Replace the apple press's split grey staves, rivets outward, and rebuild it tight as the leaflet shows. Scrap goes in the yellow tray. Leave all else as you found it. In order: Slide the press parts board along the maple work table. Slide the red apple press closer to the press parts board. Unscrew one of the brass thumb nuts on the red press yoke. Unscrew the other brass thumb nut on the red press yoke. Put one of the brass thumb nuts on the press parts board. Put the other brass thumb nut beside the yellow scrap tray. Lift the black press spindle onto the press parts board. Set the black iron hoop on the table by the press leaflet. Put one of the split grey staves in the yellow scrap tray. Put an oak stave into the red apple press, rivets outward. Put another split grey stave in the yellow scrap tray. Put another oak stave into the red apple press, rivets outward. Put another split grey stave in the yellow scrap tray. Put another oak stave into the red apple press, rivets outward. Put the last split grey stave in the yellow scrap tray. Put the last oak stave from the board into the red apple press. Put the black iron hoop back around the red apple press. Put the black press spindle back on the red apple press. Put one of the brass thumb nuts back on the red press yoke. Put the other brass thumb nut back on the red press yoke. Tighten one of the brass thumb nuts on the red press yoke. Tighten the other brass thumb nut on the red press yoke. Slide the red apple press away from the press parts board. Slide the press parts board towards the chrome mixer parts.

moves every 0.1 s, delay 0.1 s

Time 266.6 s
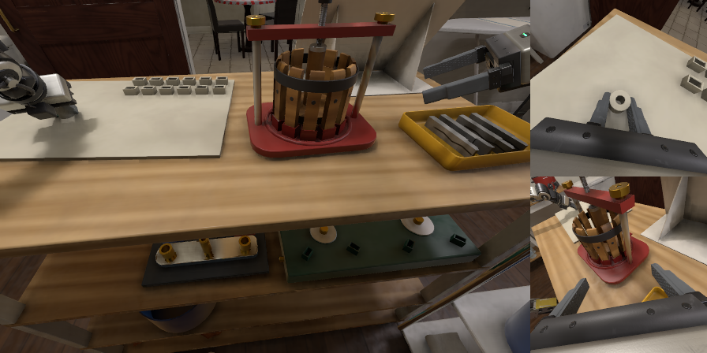C544 R565536350425553539547500588110e618521259 L373564379471570565591500541029e374521273 E505544

L502507518
L501507514
L501507510499500500500
L500506508
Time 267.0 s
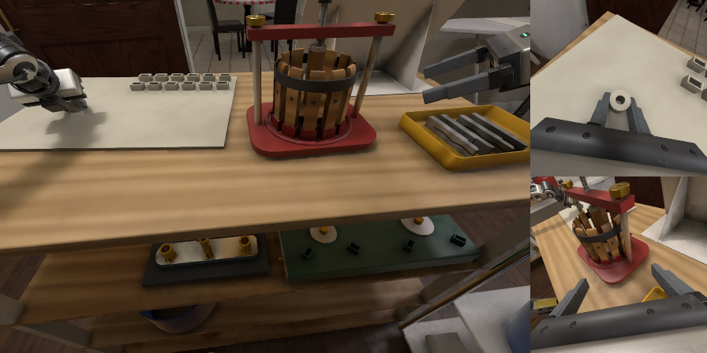C544 R565536350425553539547500588110e618521259 L374564386471570565591500541029e378520279 E505544

L500504505
L500501503499499500500
hold
hold
